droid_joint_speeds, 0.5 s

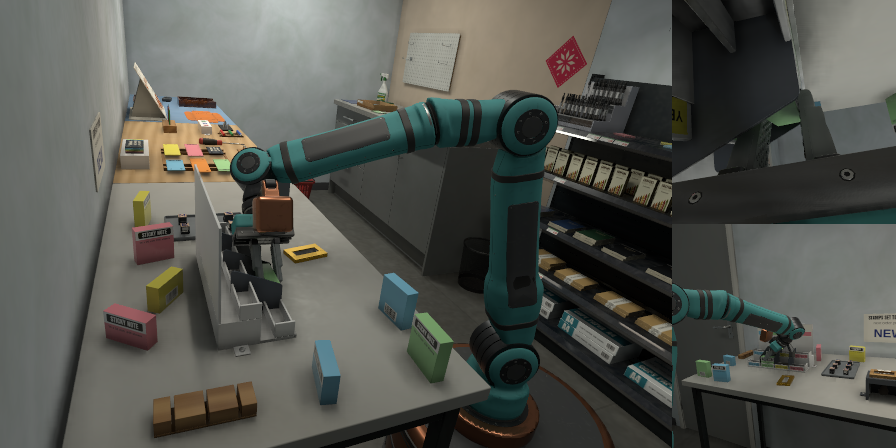R joints 15 8 103 44 87 -119, 689 -2 53, -3 73 -68, -100 -7 -3, 24. Base. Camera 832 675 453, -34 -86 -38, -94 32 11

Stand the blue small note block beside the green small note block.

[0.01, 0.00, -0.02, 0.00, 0.03, 0.01, 0.64, 0.000, 0.000, 0.000]
